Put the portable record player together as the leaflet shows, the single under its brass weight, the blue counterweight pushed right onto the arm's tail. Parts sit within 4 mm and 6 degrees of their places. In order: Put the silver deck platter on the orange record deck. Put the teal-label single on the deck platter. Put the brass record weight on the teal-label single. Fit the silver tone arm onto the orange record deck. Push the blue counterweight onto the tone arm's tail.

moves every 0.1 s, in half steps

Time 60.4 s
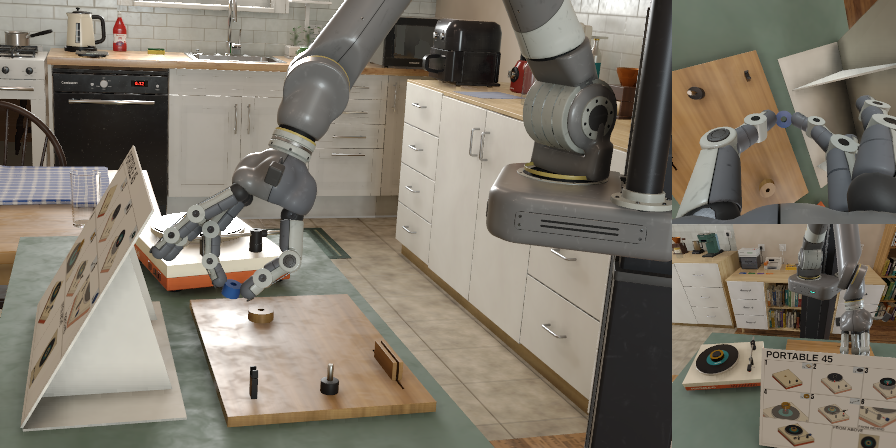C514 R469589532465589470406467511019t500478676i530600673m500520678r470600674e551458588

R495460550519476523500i500495502m500488496r500495503
R494466556519476521500t500507498i500496502r500496502
R492474564517478521500m500489496r500497501
R491482574517478521500i500498501
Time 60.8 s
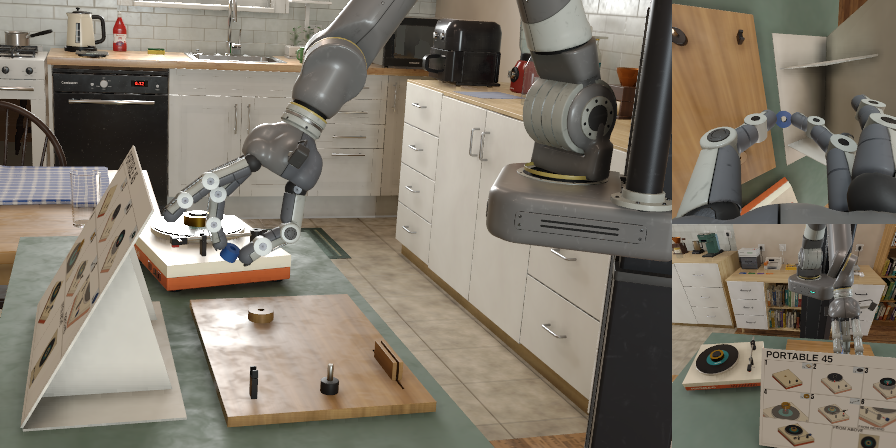C514 R467582545455585474413451489018t500478676i530596676m500519678r470595676e559453593

R489492577517478521500
R483500579517478519500
R477504575515480517500
R476506569513482517500
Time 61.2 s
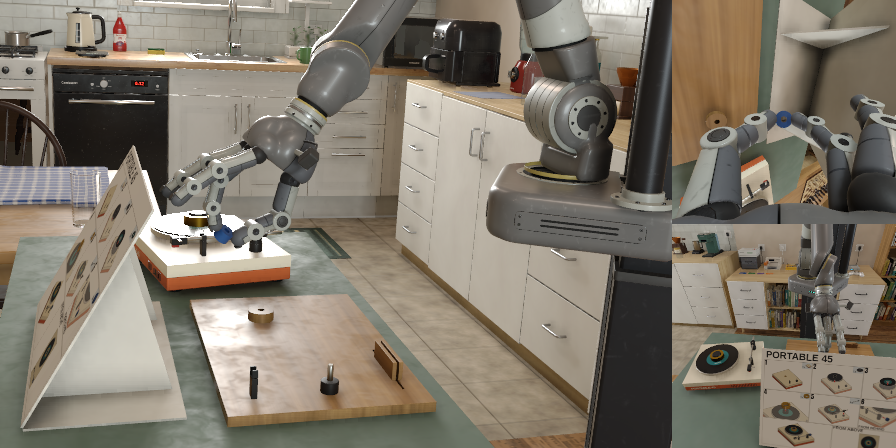C514 R463581562447581476425442469018t500478676i530595676m500519678r470595676e560451603

R472506566513482517500
R465506574515482519500
R461508584515480519500e479508549
R462508590515478521500
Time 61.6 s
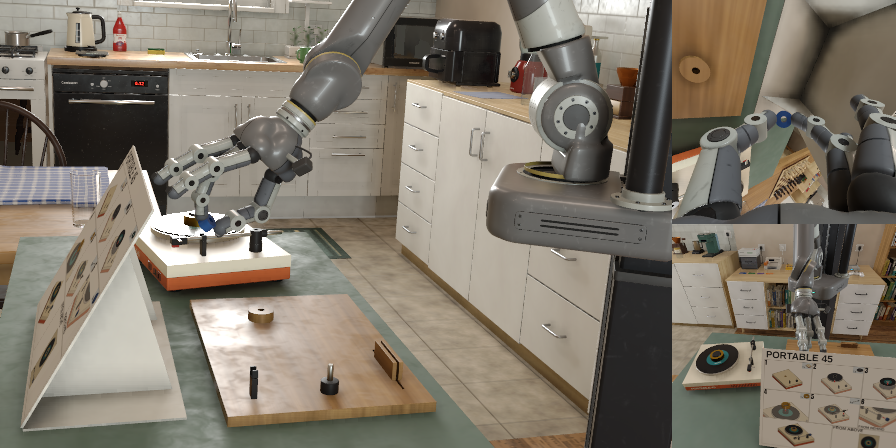C514 R455582580439576476440436451018t500478676i530595676m500519678r470595676e555452614

R464508596515478521500
R471508600515478521500
R479506603515478521500
R489506604515480519500
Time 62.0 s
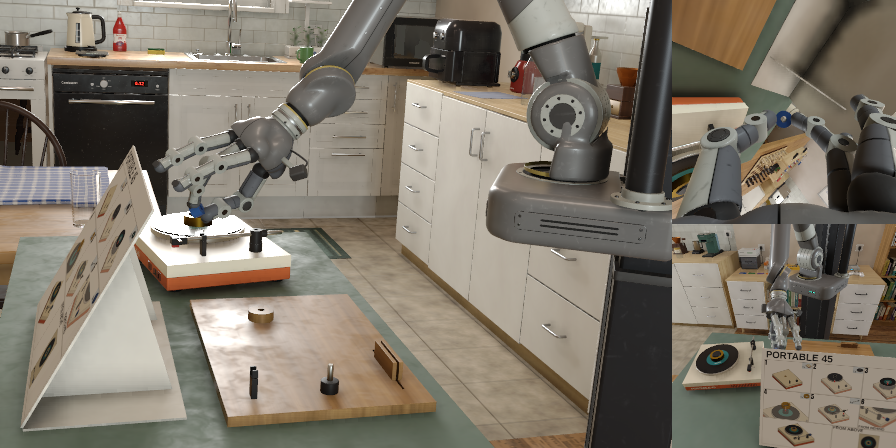C514 R449583602432568473460435435018t500478676i530595676m500519678r470595676e552455628

R497508602515480519500
R510508601515482519500
R522506598513482517500
R530504596513482517500
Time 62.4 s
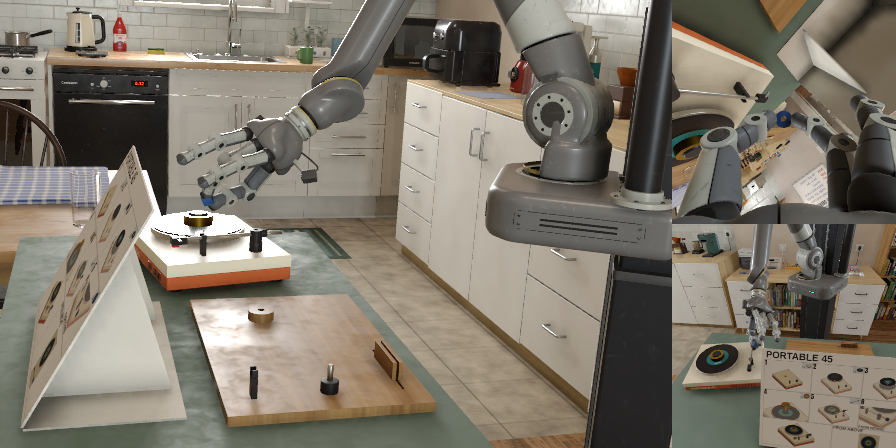C514 R452584626427562470480439424018t500478676i530595676m500519678r470595676e553458641

R538508597515482519500
R548512591515480519500
R557512584515478519500
R563516572515478521500
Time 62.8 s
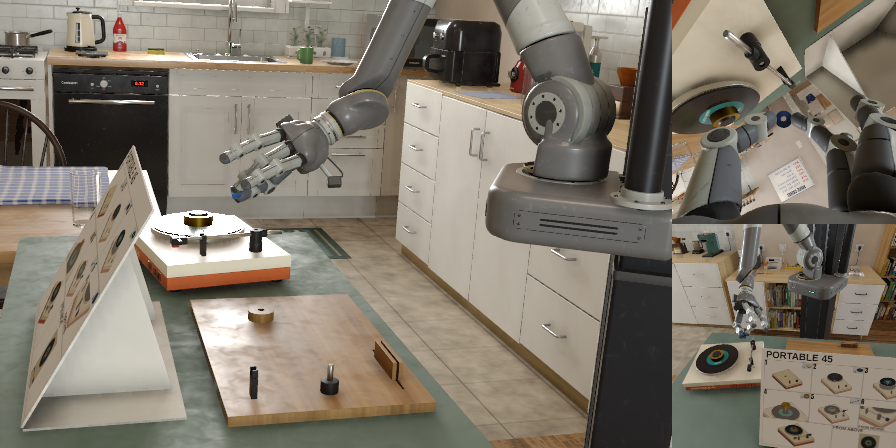C514 R463586646424554464502447415018t500478676i530595676m500519678r470595676e557460652

R566520560517478521500
R567526542517478521500
R566534526517476521500
R565550512517476521500
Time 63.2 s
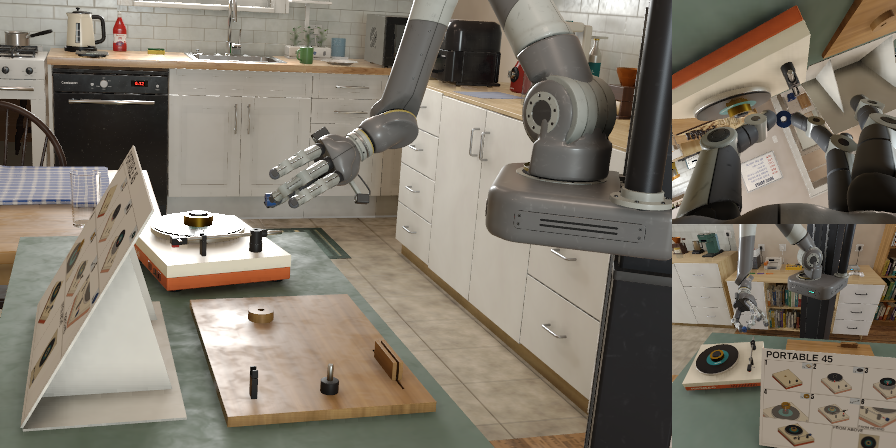C514 R478592654423547457526460412018t500478676i530595676m500519678r470595676e559466664

R562562500515478521500
R549562485513482517500
R534550476511486513500
R512528477506492506500
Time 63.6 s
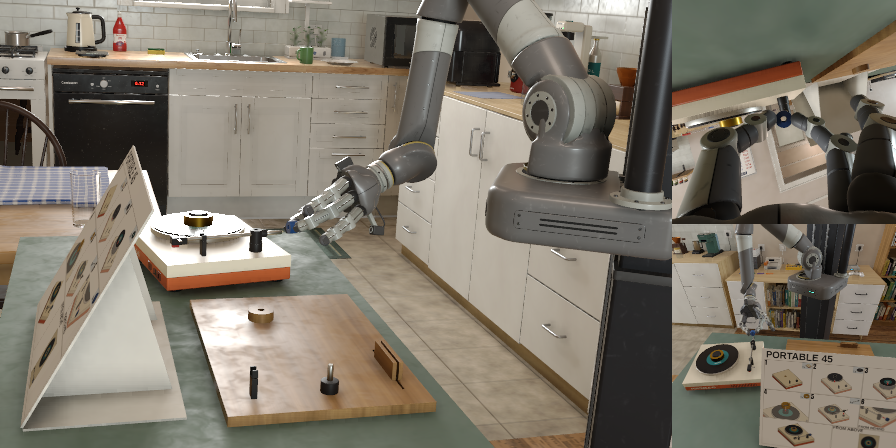C514 R487604651423541451541472413018t500478676i530595676m500519678r470595676e557478677

R493508486
R489500491t500506498m500491497
R490500495t500504499i500502500m500494498r500502499
R494500496t500503499i500506497m500495498r500506497
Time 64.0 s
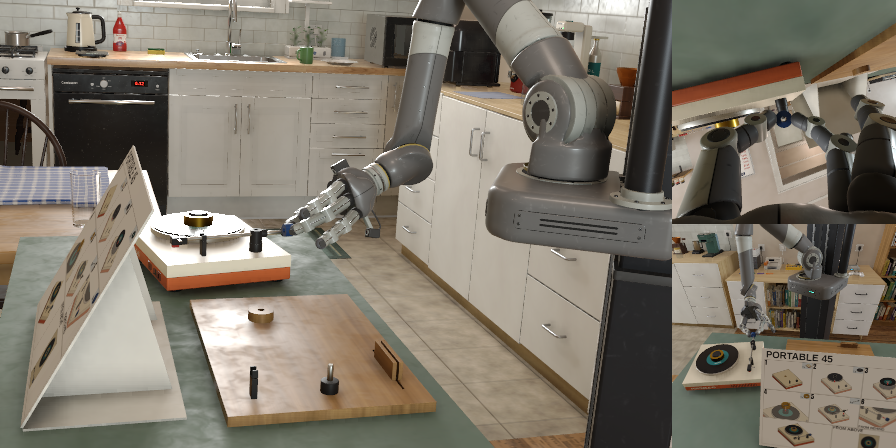C514 R485604650424541450541472413019t500478676i530596676m500520678r470596676e555479677

R496500496i500508496r500508496
Ri500508496r500508496
Ri500506497r500506497
hold
Ri500502498r500503498
hold
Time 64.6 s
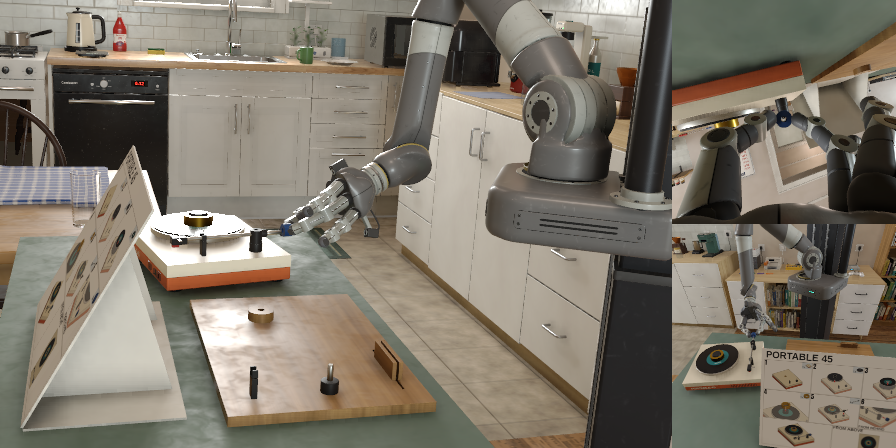C514 R484604650424541450541472413019t500478676i530605671m500520678r470605671e555479677

hold
R502500496
hold
hold
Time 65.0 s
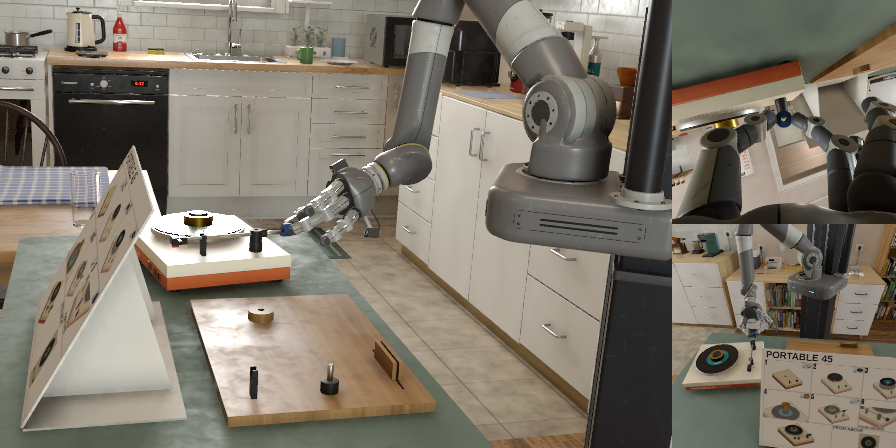C514 R484604649424541451541472413019t500478676i530606670m500520678r470607670e555479677

R502502496500498502500
R500504496502496502500
R498506496502494500500
R494504494500496500500
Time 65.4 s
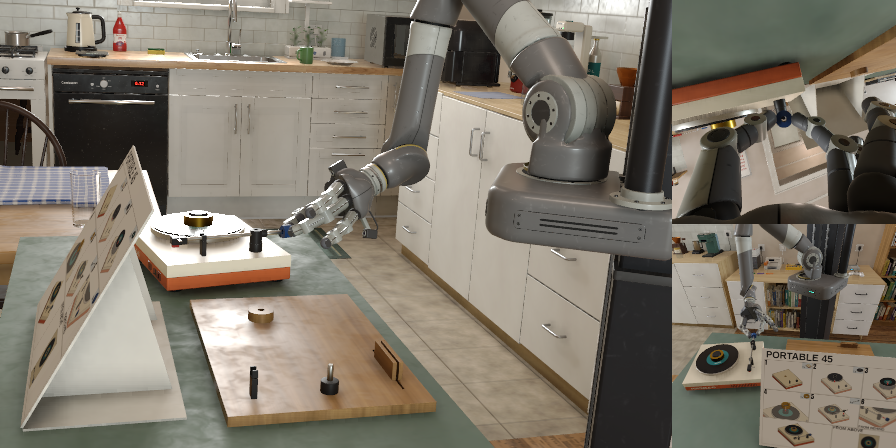C514 R484605649425541448544473414019t500478676i530606670m500520678r470607670e554480677

R493502492
R494502494
R494502494
hold
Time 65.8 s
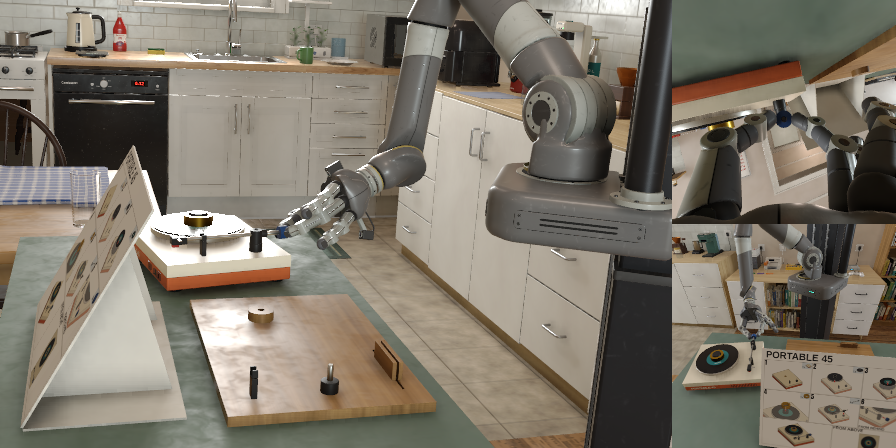C514 R482605648425541448544473415019t500478676i530606670m500520678r470607670e553480677

hold
hold
R492500493
R485500489
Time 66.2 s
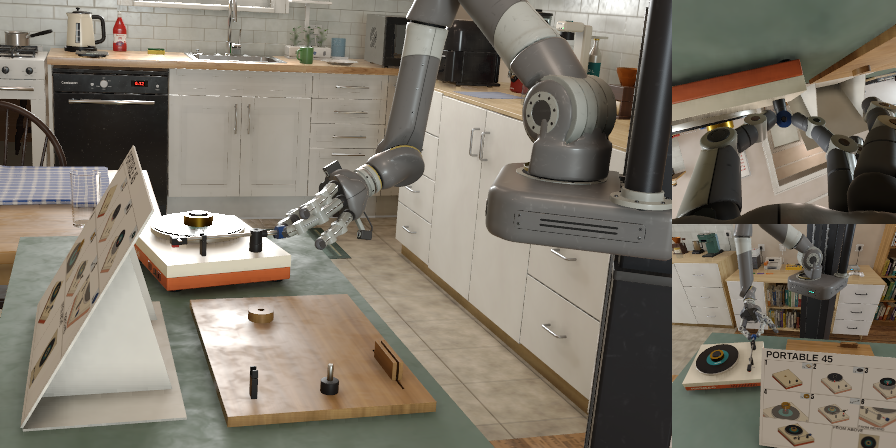C514 R481605647425541448544473415019t500478676i530606670m500520678r470607670e553480677

R483500489
R483500489
R483502489
R485502489
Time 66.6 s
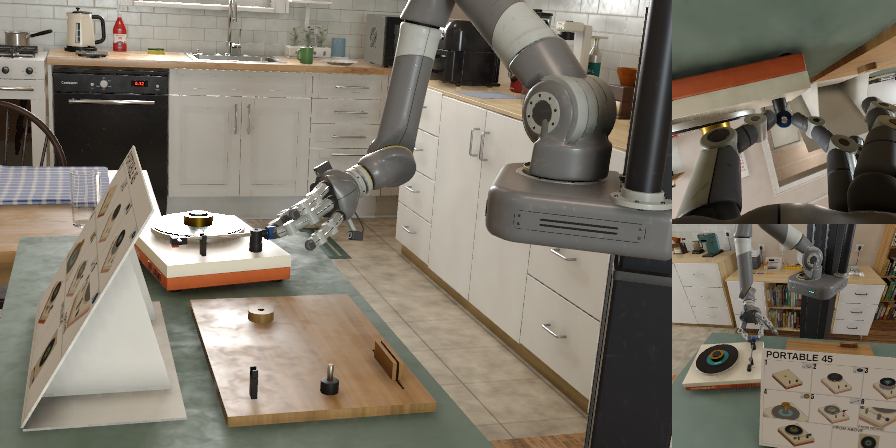C514 R477605645425541448544473415019t500478676i530606670m500520678r470607670e551481675

hold
R498500496
Rt500504499i500499501m500493498r500499501
Rm500495499
Rt500503499
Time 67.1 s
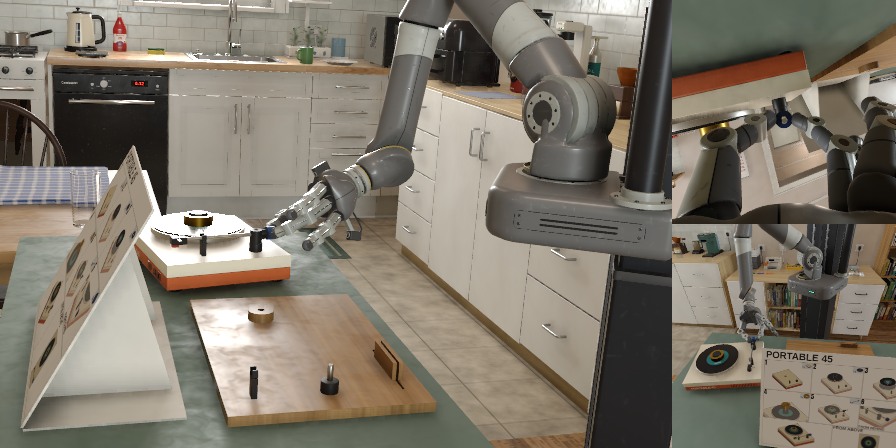C514 R476605645425541448544473415019t500478676i530606670m500520678r470606670e550481675

Rt500501500m500498500
Rt500499500i500501499m500501500r500501499
Rt500497500m500502500
Rt500496500m500503500
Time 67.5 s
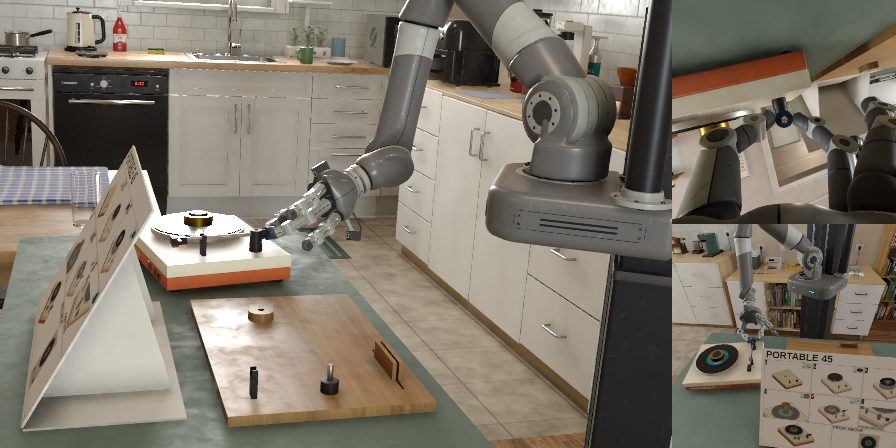C514 R476605645425541448544473415022t500476676i530606670m500522678r470606670e550481675

hold
Ri500502499r500502499
Ri500510494m500502500r500510494
R504500498t500497500i500513491m500504500r500512492
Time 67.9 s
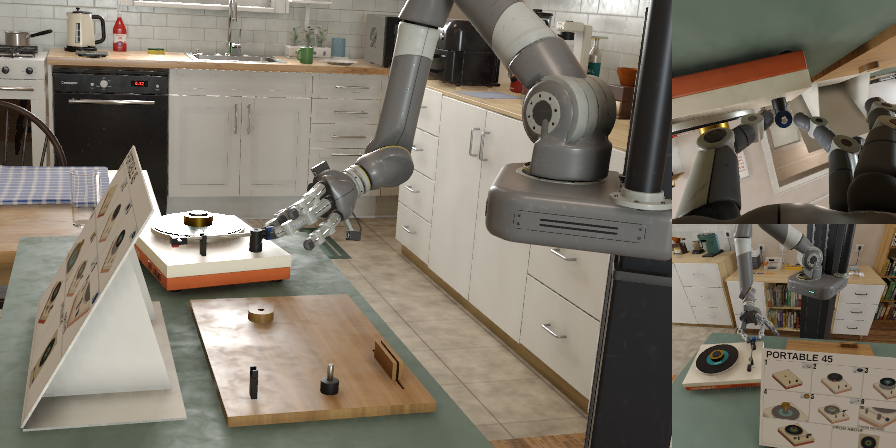C514 R476605645425541448544473415027t500473676i530612666m500524678r470613667e550481675

R510496505t500495500i500513491m500505500r500513491
R517492509t500496500i500509493r500509493
R525488514r500506495
R525480514i500502498
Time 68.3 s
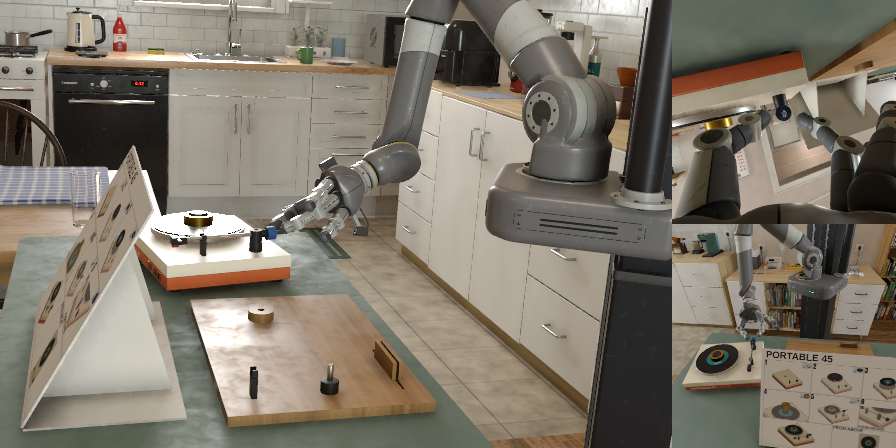C514 R480603648425541448544473414036t500469676i530623658m500528678r470624658e553479675

R515450509i500502498m500501500r500501499
R506416500r500502498
R502402494
R500406494
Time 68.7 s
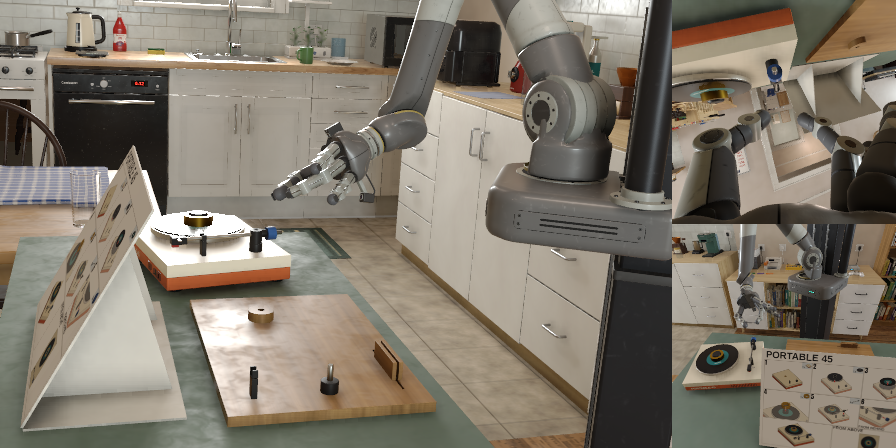C514 R481584648425541449544473414037t500469676i530625657m500529678r470623659e561466665

R500426498r500503497
R500448500
R500474498
hold
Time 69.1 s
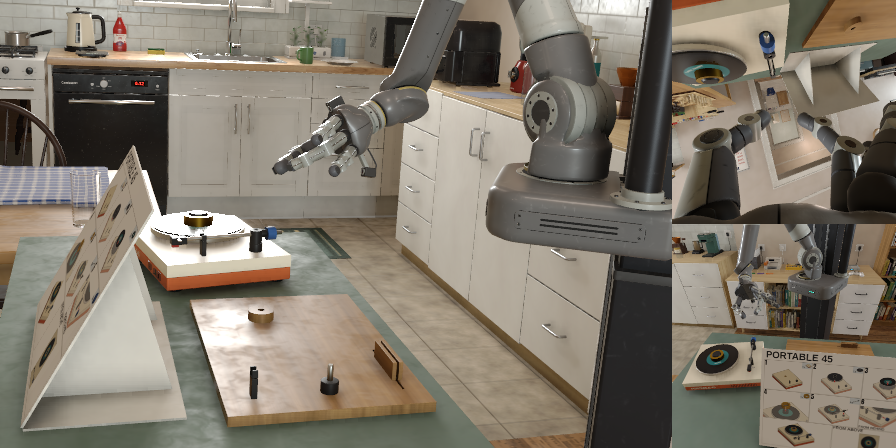C514 R481575648425541448544473414037t500469676i530625657m500529678r470622659e568458656

hold
hold
hold
hold
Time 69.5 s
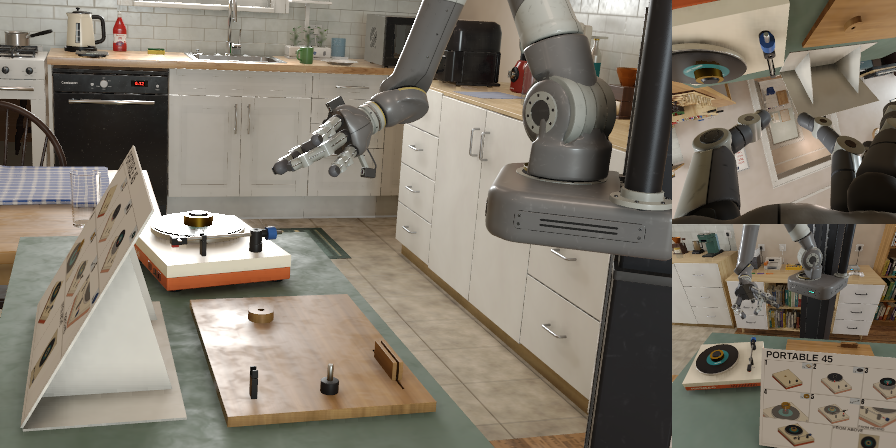C514 R481575648425541448544473414037t500469676i530625657m500529678r470622659e567458656

hold
hold
hold
hold
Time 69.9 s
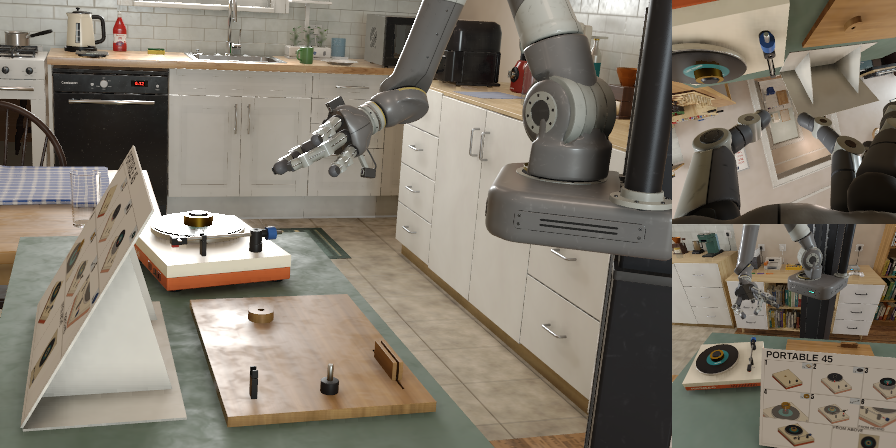C514 R481575648425541448544473414037t500469676i530625657m500529678r470622659e567458656

hold
hold
hold
hold
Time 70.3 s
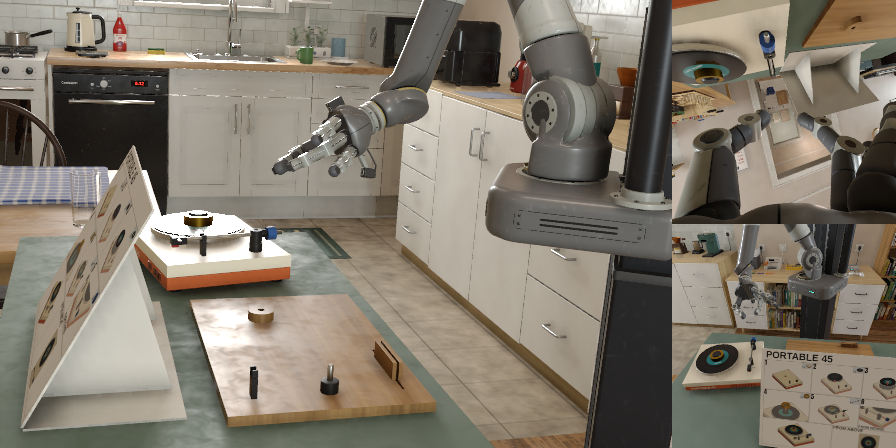C514 R481575648425541448544473414037t500469676i530625657m500529678r470622659e567458656

done
